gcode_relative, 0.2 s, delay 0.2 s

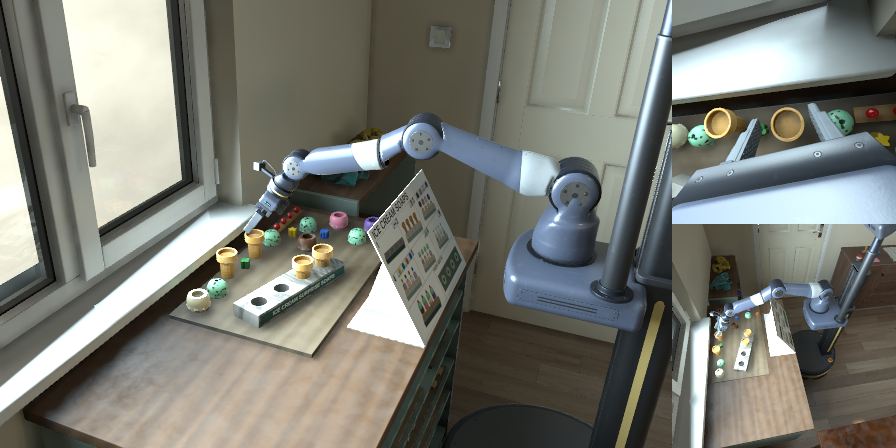R 857 109 118, 57 10 -82, 17 -98 0, 69. Base. Camera 34 1501 900, 34 -83 -44, -92 -39 2

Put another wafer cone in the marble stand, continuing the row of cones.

G91 G1 X-1.1 Y0.4 Z-7.9
